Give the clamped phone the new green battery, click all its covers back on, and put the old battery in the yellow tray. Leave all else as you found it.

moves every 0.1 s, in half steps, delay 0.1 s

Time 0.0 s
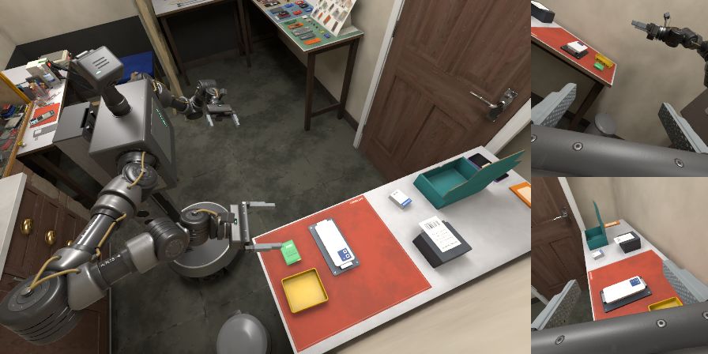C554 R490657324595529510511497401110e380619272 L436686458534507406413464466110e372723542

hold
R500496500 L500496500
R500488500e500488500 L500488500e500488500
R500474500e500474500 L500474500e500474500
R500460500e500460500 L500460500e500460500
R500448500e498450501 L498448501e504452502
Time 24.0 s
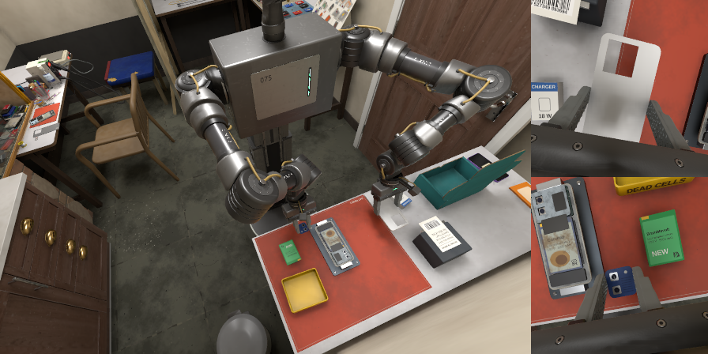C554 R510719347513593466406501465035e477620326 L589711358511595470406500465075e633614395

R487560509e482564505
R495560502e474564504
R498548499
R500532500500500500511
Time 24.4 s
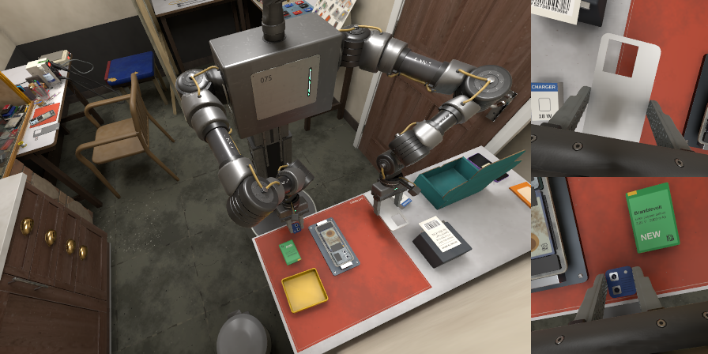C554 R506729350512593466406500465035e475630327 L589711358511595470406500465075e633614395

R500516500
hold
hold
hold
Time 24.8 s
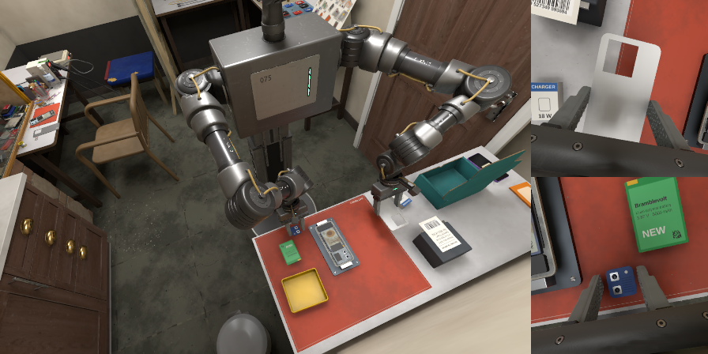C554 R506733350512593466406500465046e474634328 L589711358511595470406500465075e633614395

hold
R500476500
R500452500500500500516
R507428494
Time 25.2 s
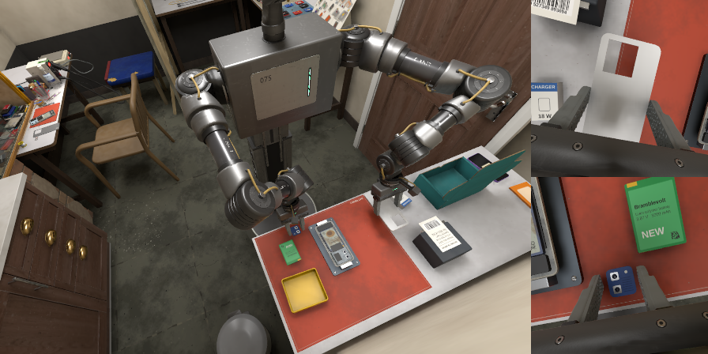C554 R506731350513593466406500465046e474633328 L589711358511595470406500465075e633614395

R517424488
R540440470
R563464454
R580486439e506470496
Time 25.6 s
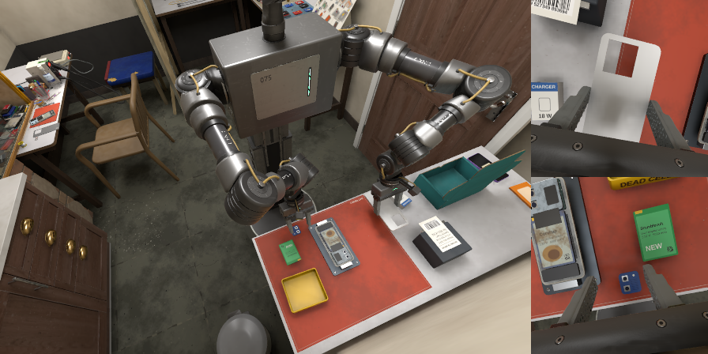C554 R511718346512593466406500465062e476622326 L589711358511595470406500465075e633614395

R588492432
R590494431
R592494432
R588492432
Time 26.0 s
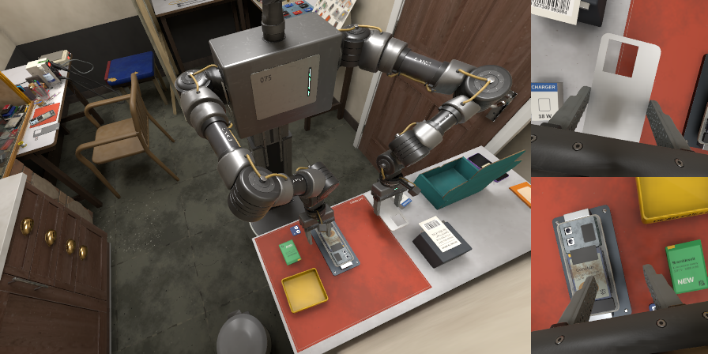C554 R527717334512593466406499465062e478618326 L589711358511595470406500465075e633614395

R586492436
R570494448
R553496460
R528498477
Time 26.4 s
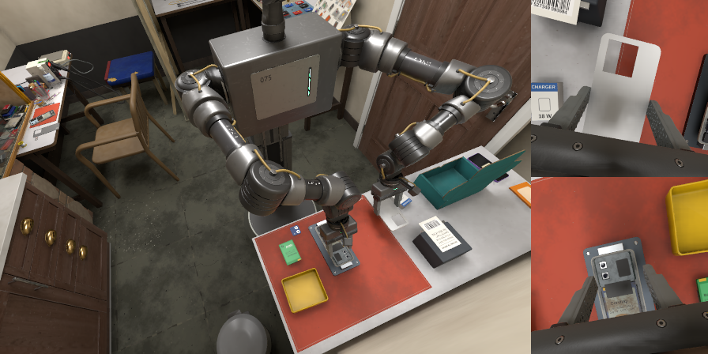C554 R541716324512593467406499465062e484617330 L589711358511595470406500465075e633614395

hold
R500500500
hold
hold
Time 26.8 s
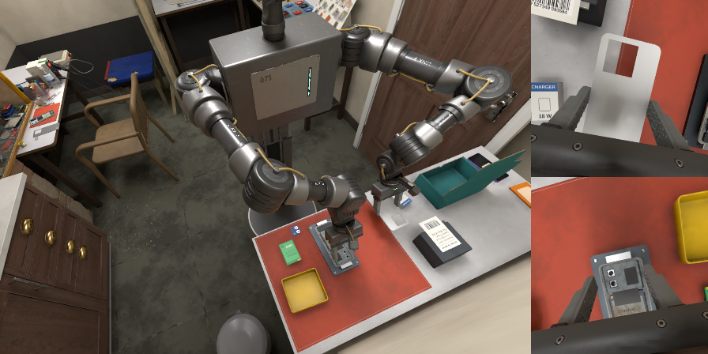C554 R545715321512593466406500465062e486618331 L589711358511595470406500465075e633614395

R500518500
R500534500
R500544500
R498540499
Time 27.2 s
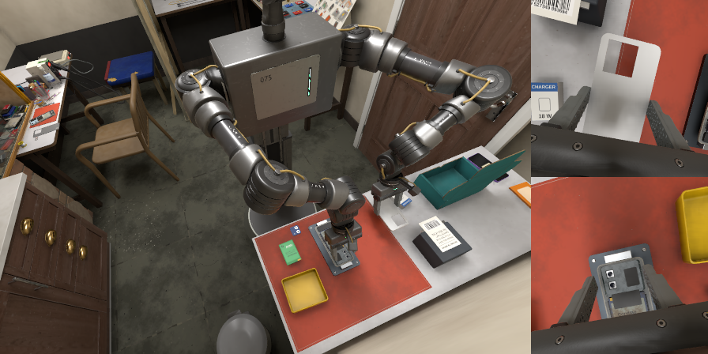C554 R545719321512593466406500465062e487620331 L589711358511595470406500465075e633614395

R498532499
R499524502
R499514502
R499506502
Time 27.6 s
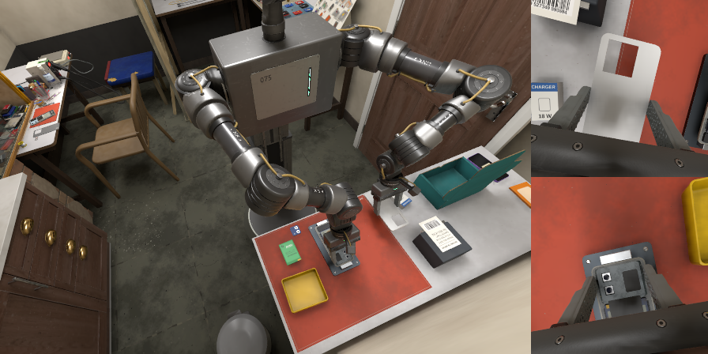C554 R545725321512593466406500465062e487625332 L589711358511595470406500465075e633614395

R500500500
hold
hold
R500500500500500500484
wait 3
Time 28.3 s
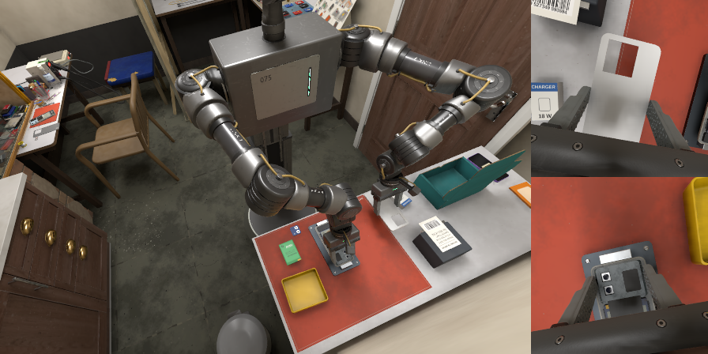C554 R545726321512593466406500465058e487625333 L589711358511595470406500465075e633614395

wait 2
R500496500
R500486500
R500476500
R500464500
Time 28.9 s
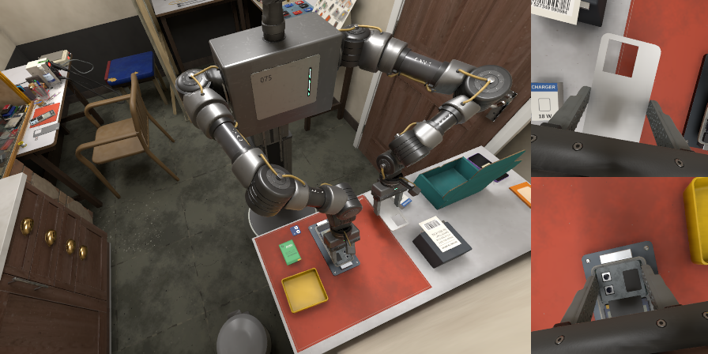C554 R545726321512593466406500465058e487625333 L589711358511595470406500465075e633614395

R497470501e500476496
Re502480496
hold
hold
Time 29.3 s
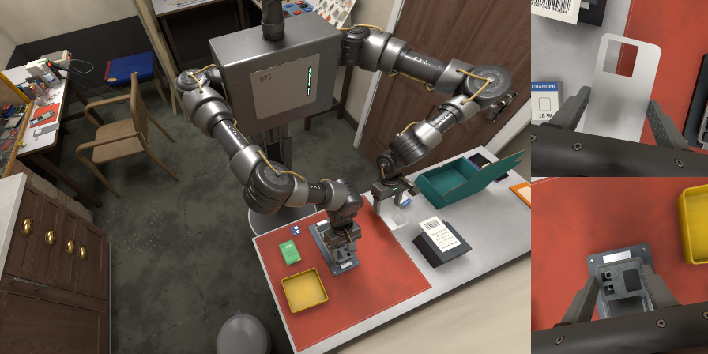C554 R544720321512593466406500465058e487621332 L589711358511595470406500465075e633614395

hold
R506490483
R512482459
R520484421
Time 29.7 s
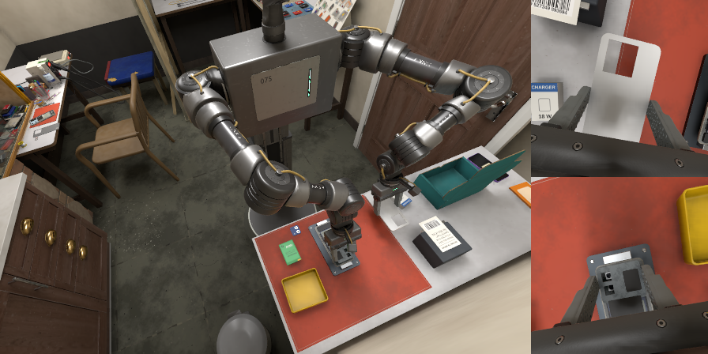C554 R545720320512593466406500465058e487620331 L589711358511595470406500465075e633614395

R526494398
R529502388e519526517
R528510399e524540529
R520528426e527556536
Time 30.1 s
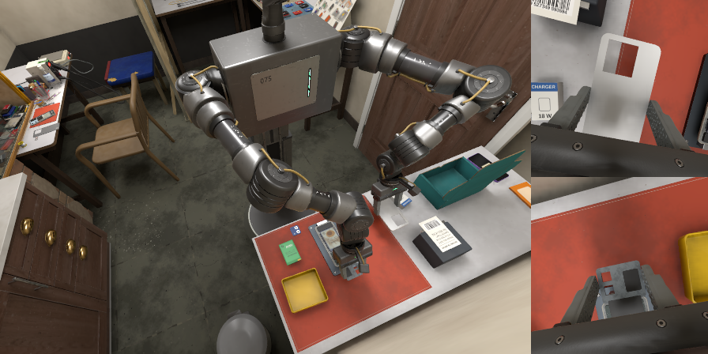C554 R549718303512594467406500465058e489621333 L589711358511595470406500465075e633614395

R512550455
R504564482
R501564494
R500550500
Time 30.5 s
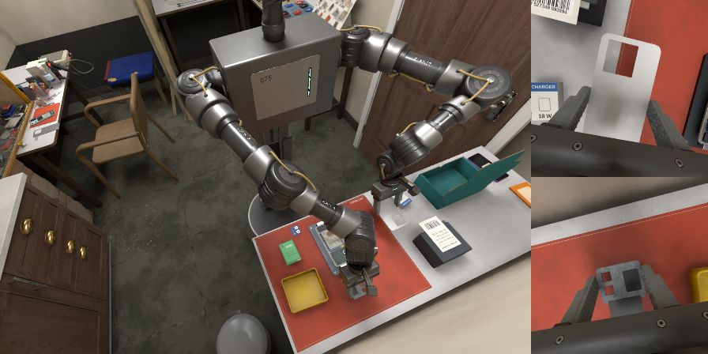C554 R552724292512593467406500465058e495632341 L589711358511595470406500465075e633614395

R500534500500500500511
R500518500
hold
hold
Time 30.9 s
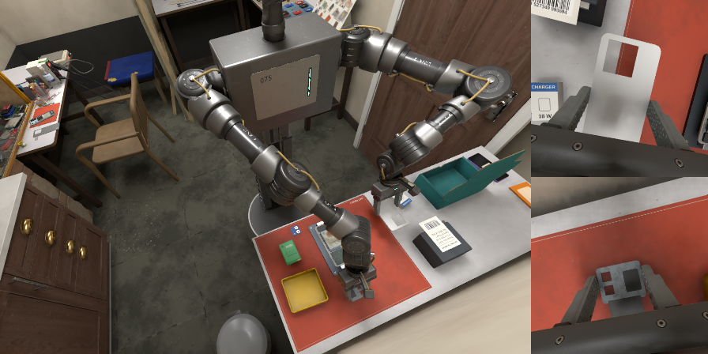C554 R552733292512593467406500465058e499640348 L589711358511595470406500465075e633614395

hold
hold
R500480500
R499456502
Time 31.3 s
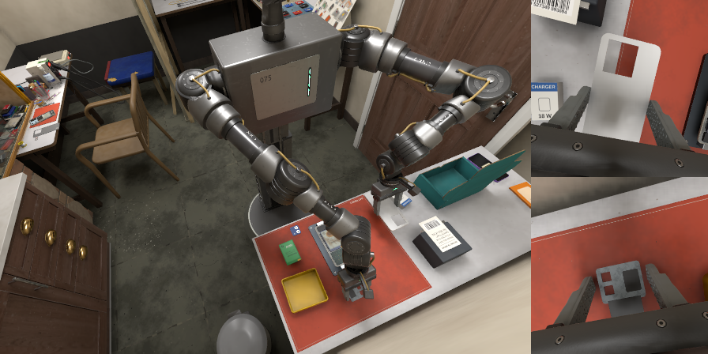C554 R552733292512593467406500465068e499640348 L589711358511595470406500465075e633614395

R498428504
R493422516500500500494
R486436542502500501500
R479460572
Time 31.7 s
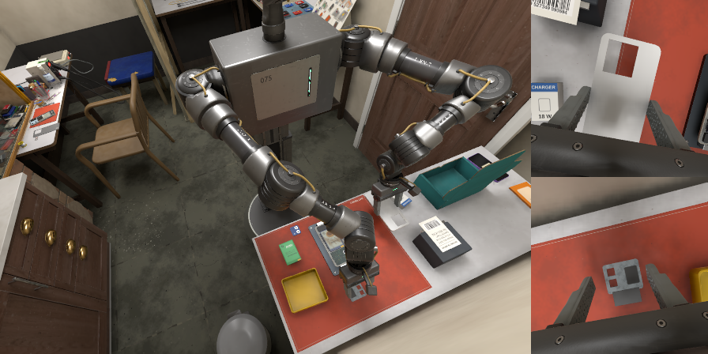C554 R552723293512593466406500465069e493629338 L589711358511595470406500465075e633614395

R473482593
R469490602502500501500
R467496608504500502500
R467498608
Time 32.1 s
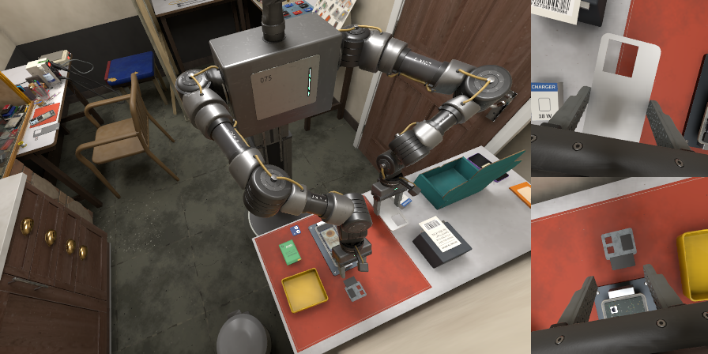C554 R547717309512594467406500465063e484624331 L589711358511595470406500465075e633614395

R467498608504500502500
R469498602504500502500e504498502
R475498585e513492506
R483498562e519478506
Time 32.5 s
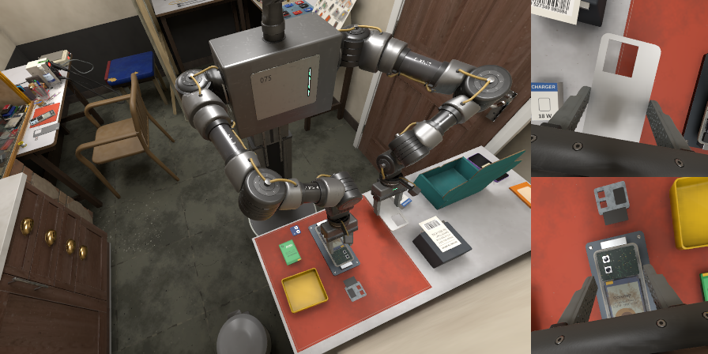C554 R541716328512594468406500465063e482624329 L589711358511595470406500465075e633614395

R490500537e514484504
Re509492504
hold
R500502500502500501500
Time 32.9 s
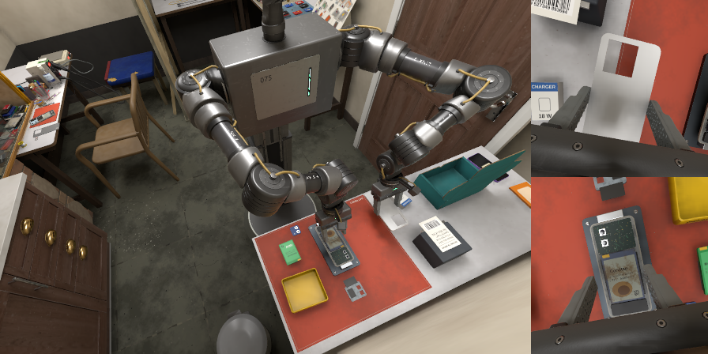C554 R539715337512594469406500465063e485622330 L589711358511595470406500465075e633614395

hold
hold
R500516500
R498534499
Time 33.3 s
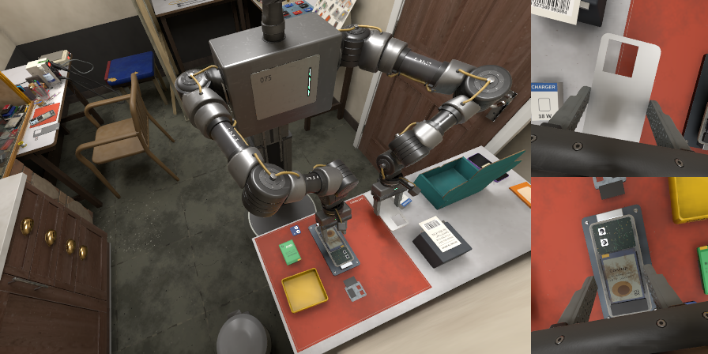C554 R539716337511595470406500465063e485622331 L589711358511595470406500465075e633614395

R497544501
R497542501
R500534500
R500526500
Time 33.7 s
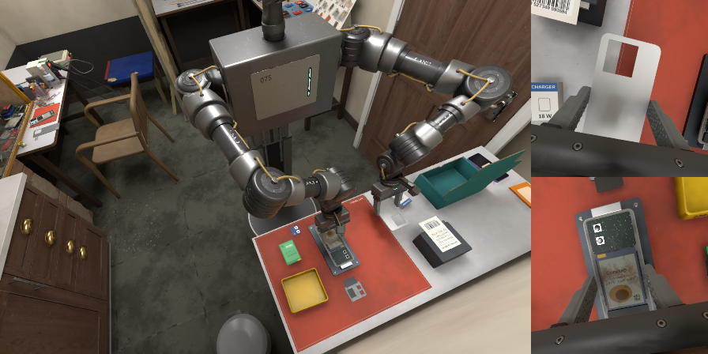C554 R539723337511595470406500465063e485627332 L589711358511595470406500465075e633614395

hold
hold
R500500500
hold
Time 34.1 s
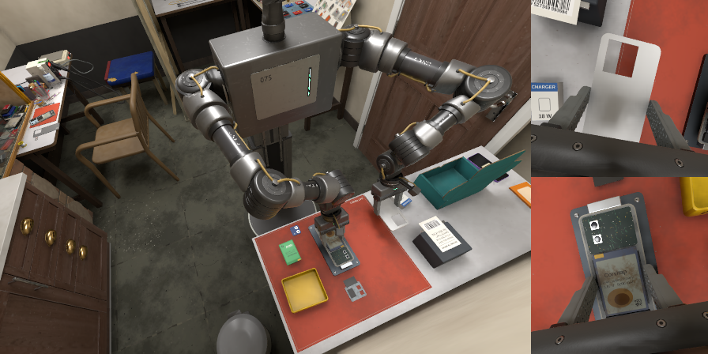C554 R539726337511595470406500465063e485629332 L589711358511595470406500465075e633614395

hold
R500500500500500500484
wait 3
R499496502
R499488502
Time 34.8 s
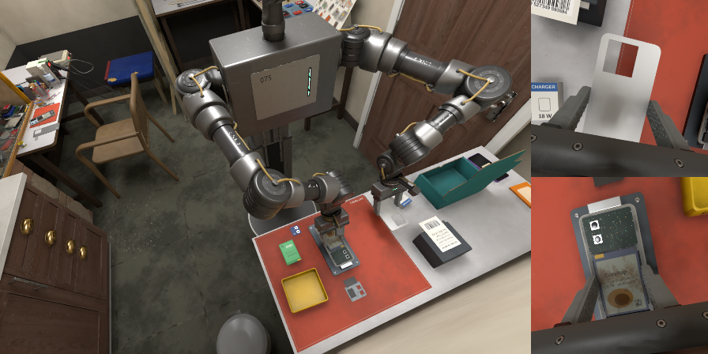C554 R539726337511595470406500465057e485629332 L589711358511595470406500465075e633614395

R499476502
R499464502
R498472499
R500484500
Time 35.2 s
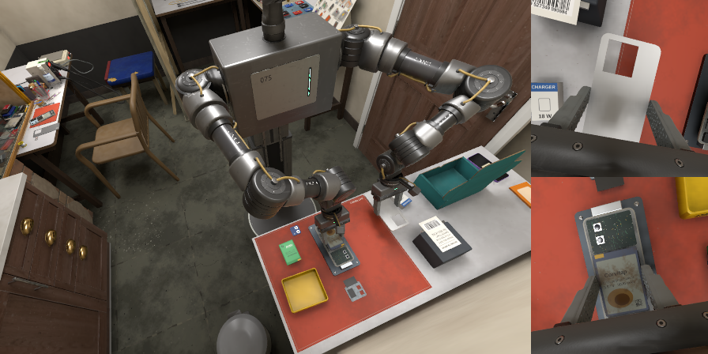C554 R539722337511595470406500465057e485627332 L589711358511595470406500465075e633614395

hold
hold
hold
R489490486
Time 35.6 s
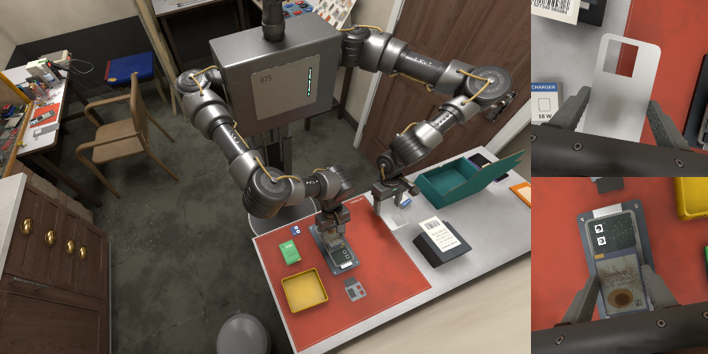C554 R539721337511595470406500465057e485626331 L589711358511595470406500465075e633614395

R476484470500502500500
R458486442
R443496422500504500500
R434502409500504500500e423482461
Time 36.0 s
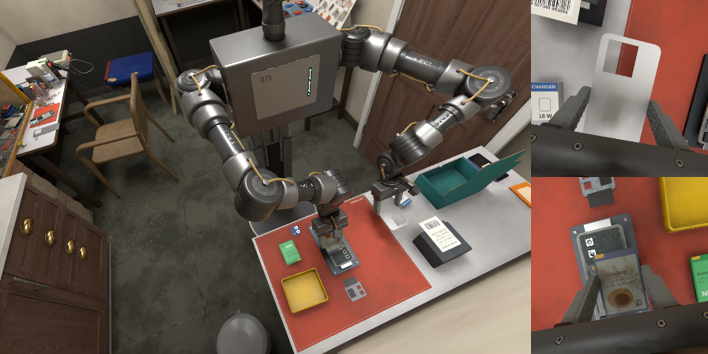C554 R534718330511595469406500466057e480624328 L589711358511595470406500465075e633614395

R431504405500504500500
R433502406500504500500
R434502409500504500500
R435502411500504500500
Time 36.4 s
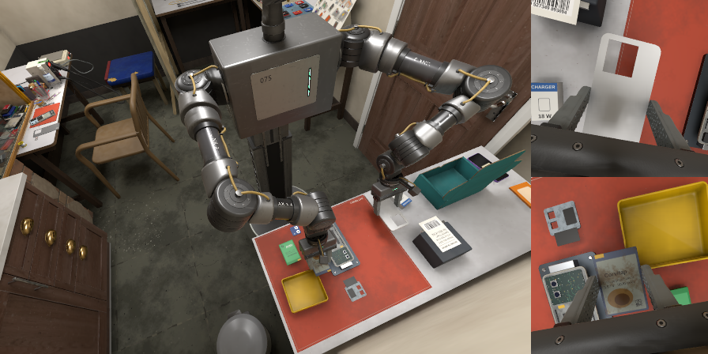C554 R521719312510595469405500469057e465621321 L589711358511595470406500465075e633614395

R437502415
R449502429498504499500
R463500446
R478500470
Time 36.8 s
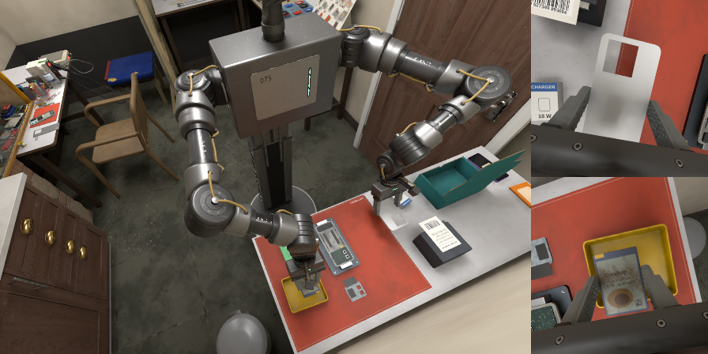C554 R511720298510595469404500470057e453620318 L589711358511595470406500465075e633614395

R492498490500500500500
hold
hold
hold
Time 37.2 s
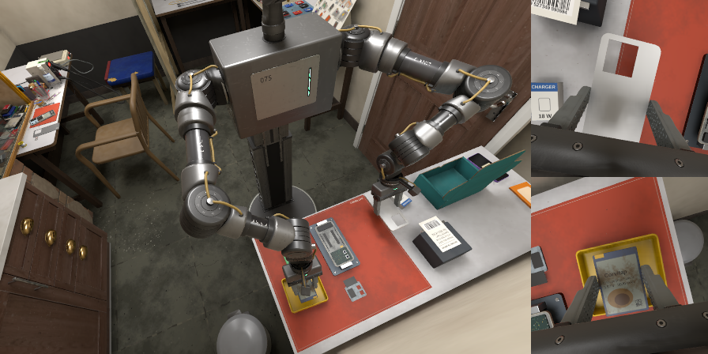C554 R508720294509595469404500471057e450620318 L589711358511595470406500465075e633614395

R500520500
R501540498
R501556498
R501554498
R502544501
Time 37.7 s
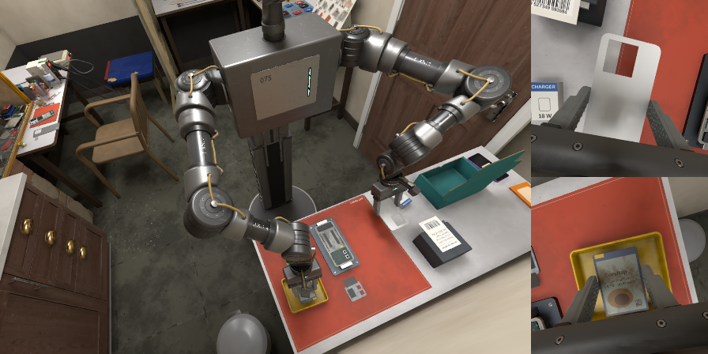C554 R508726294509595469404500471057e452624319 L589711358511595470406500465075e633614395

R500530500500500500510
R500514500500500500509
Re506498501
hold
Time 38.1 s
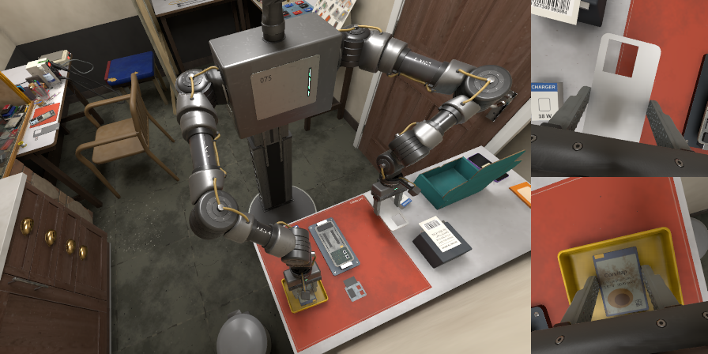C554 R508732294509595469404500471064e453629320 L589711358511595470406500465075e633614395

R500500500
hold
hold
hold
hold
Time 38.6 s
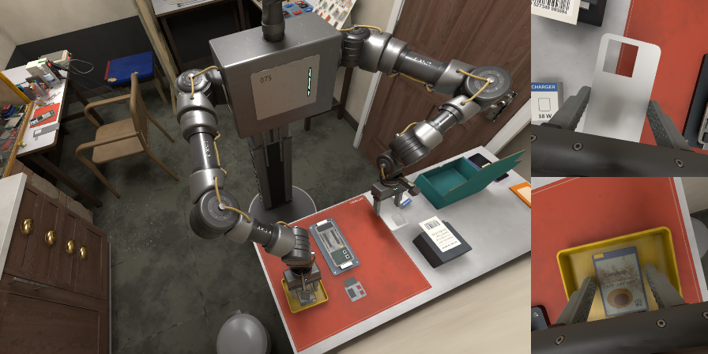C554 R508732294509595469404500471066e453628320 L589711358511595470406500465075e633614395

R500478500
R499456502500500500512
R497434507
R493430521
R486446546502498501500
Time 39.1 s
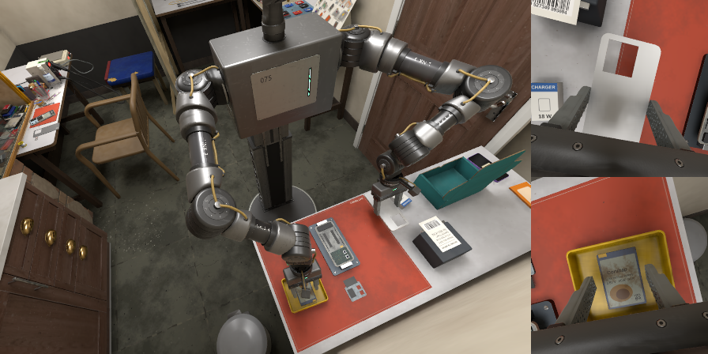C554 R508726294509595469404500471071e452624319 L589711358511595470406500465075e633614395

R480468570502496501500
R472490591504494502500
R471498599504494502500e488494497
R470502601504494502500
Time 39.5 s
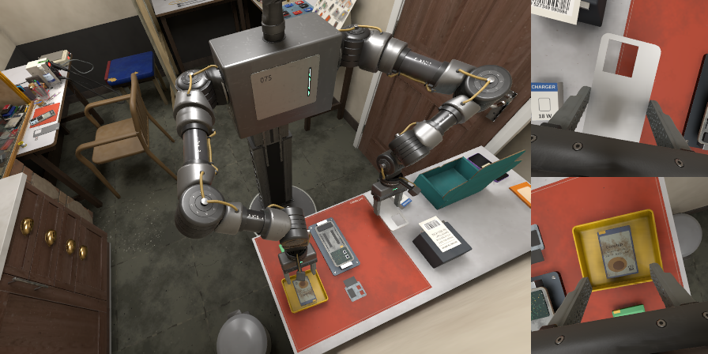C554 R505718306510595470405500469078e447619317 L589711358511595470406500465075e633614395

R472502597
R477500580504496502500
R483500558
R491500531502498501500
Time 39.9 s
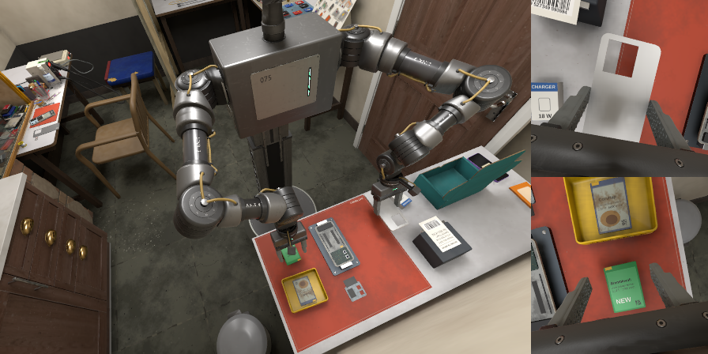C554 R500718324510595471406500466078e447620317 L589711358511595470406500465075e633614395

hold
hold
hold
R500520500
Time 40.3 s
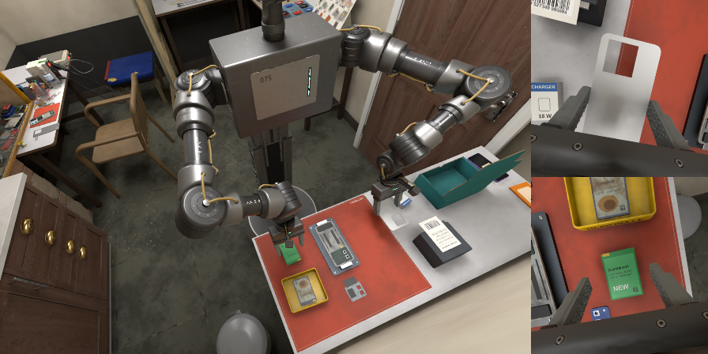C554 R498718328510596472406500465078e448620317 L589711358511595470406500465075e633614395

R500540500
R500556500
R500554500
R500544500
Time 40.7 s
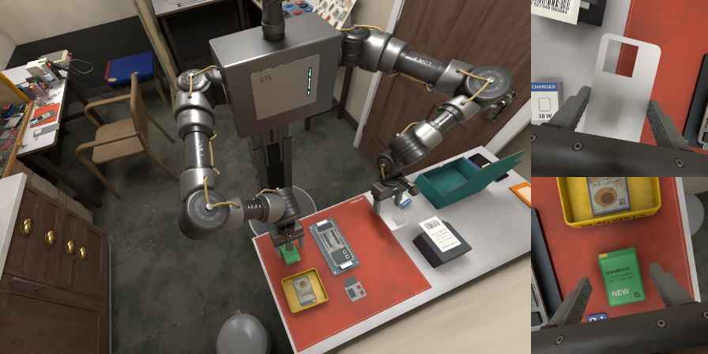C554 R499726328510596472406500465078e448625318 L589711358511595470406500465075e633614395

R500530500
R500516500
hold
hold
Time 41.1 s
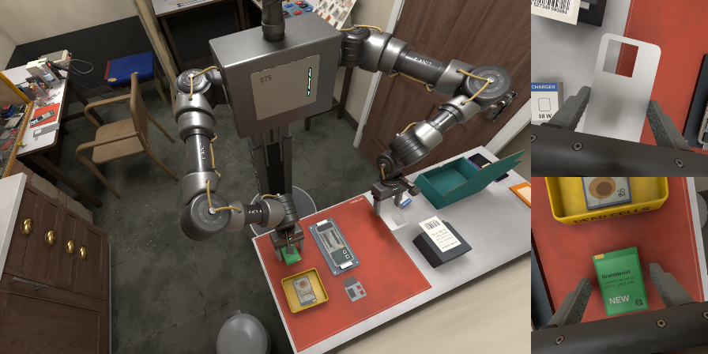C554 R499731327510596472406500465078e447630319 L589711358511595470406500465075e633614395

hold
R500498500500500500468
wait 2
R499500502
hold
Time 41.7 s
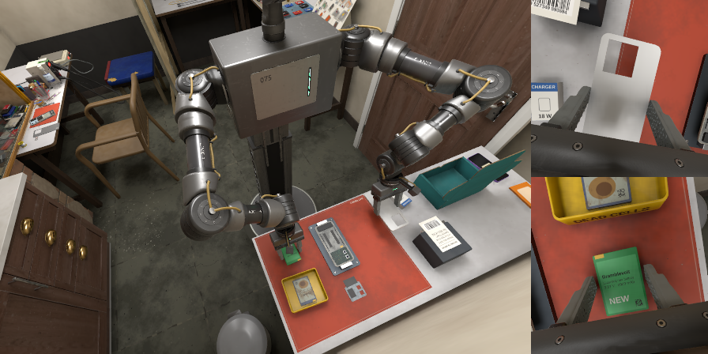C554 R499731327510596472406500465058e447630319 L589711358511595470406500465075e633614395

hold
R500486500
R500462500e504464491
R513440501
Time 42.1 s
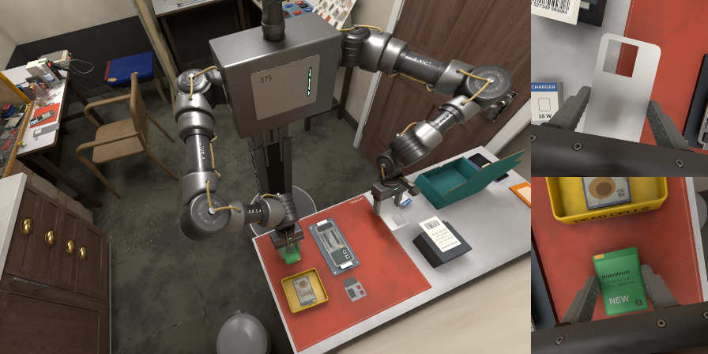C554 R499730328510596472406500465057e447630319 L589711358511595470406500465075e633614395

R532434508
R563448515
R591470521
R611490526
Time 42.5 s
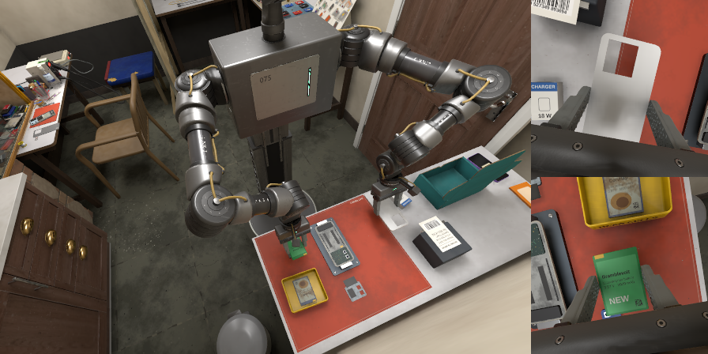C554 R506719329510596472406500465057e453621318 L589711358511595470406500465075e633614395

R617498527
R619500527
R615502528e600504545
R590512523
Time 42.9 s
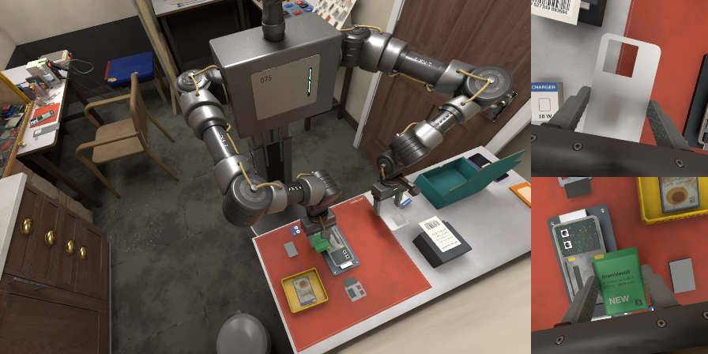C554 R528718334510596473406500465057e473622325 L589711358511595470406500465075e633614395

R557528515
R527534508
hold
R501506498
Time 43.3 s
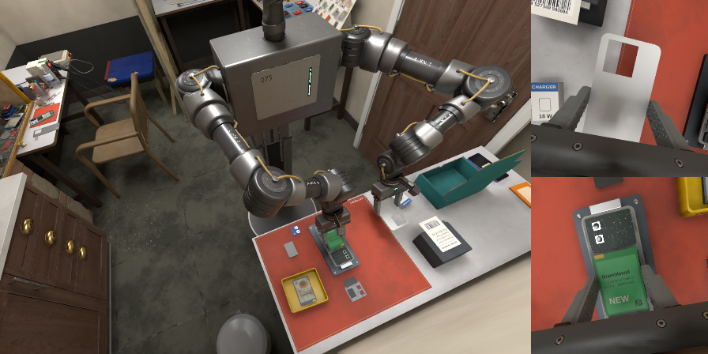C554 R539723337510596472406499465057e485626331 L590711358511595470406500465075e633614395

hold
hold
R499506502
R500512500
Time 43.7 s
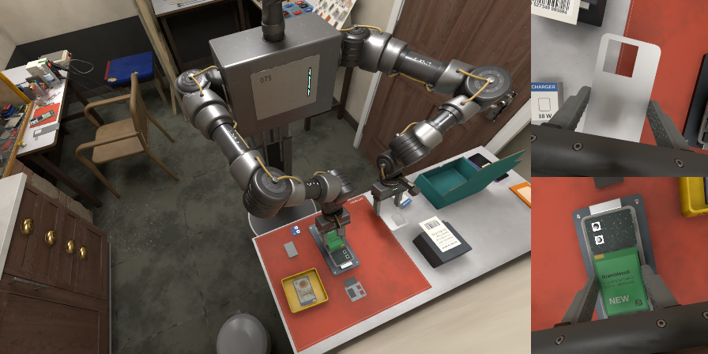C554 R539723337510596472406500465057e485626332 L589711358511595470406500465075e633614395

R498518499
R500518500
R499516502
R499518502
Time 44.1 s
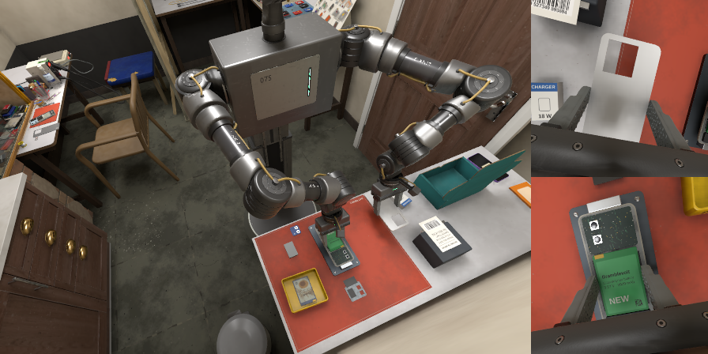C554 R539726336510596472406500465057e485628332 L589711358511595470406500465075e633614395

R499520502
hold
hold
hold
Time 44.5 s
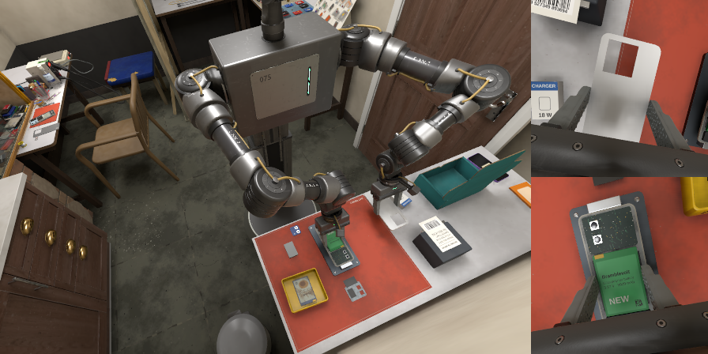C554 R539726336510595471406500465057e485628332 L589711358511595470406500465075e633614395

hold
R499510502
R499502502
R499500502
R499500502502500501511
hold
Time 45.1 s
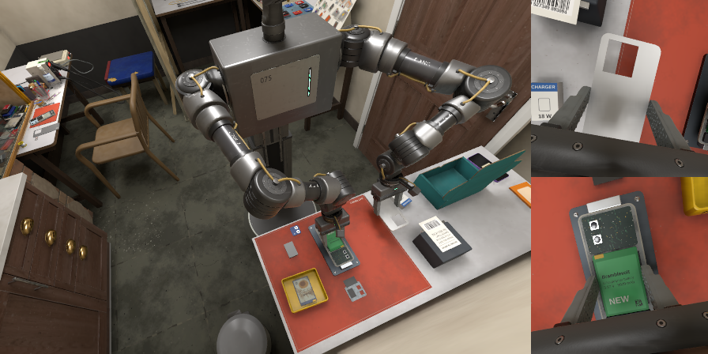C554 R539726336510595472406500465057e485628332 L589711358511595470406500465075e633614395

hold
hold
hold
hold
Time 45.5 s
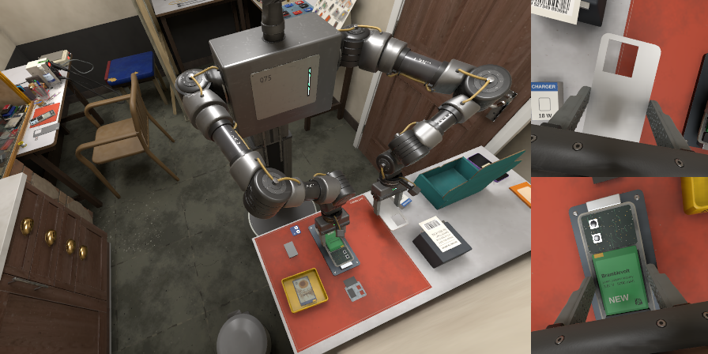C554 R539726337510596472406500465068e485628332 L589711358511595470406500465075e633614395

hold
hold
hold
R502478496
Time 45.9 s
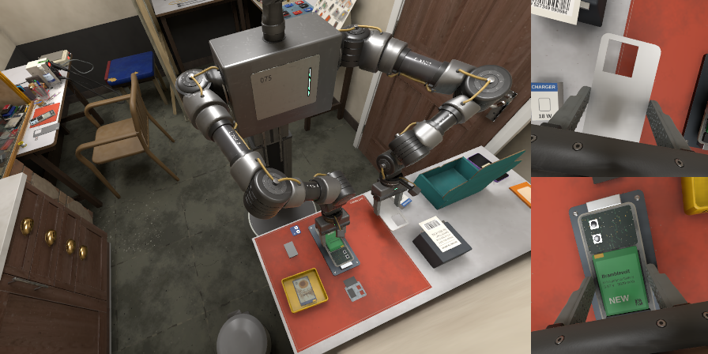C554 R539726337510596472406500465068e485628332 L589711358511595470406500465075e633614395

R504458486500500500504
R511454461498500499500
R518468436496500498500
R527484411495500498500
